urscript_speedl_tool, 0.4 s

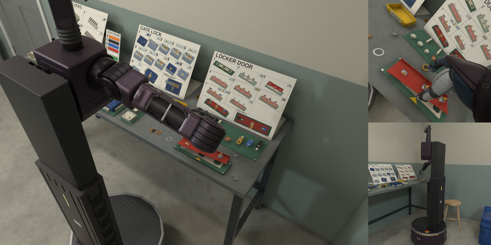R 64 914 873, -11 99 -11, 44 14 89, 67, tips 13 0 105, 20 79 106, 5 79 105, -8 34 56, -18 33 50. Base. Camera 1803, 0 68 73, 100 0 0

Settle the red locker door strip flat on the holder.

speedl(in_tool([-0.049, 0.004, 0.048, 0.06, 0.01, 0.05]), a=5)
rq_move(42)
set_thumb([0.000, 0.000, 0.000])
set_index([0.000, 0.000, 0.000])
set_middle([0.000, 0.000, 0.000])
set_ring([0.000, 0.000, 0.000])
set_little([0.000, 0.000, 0.000])
set_base([0.000, 0.000, 0.000])
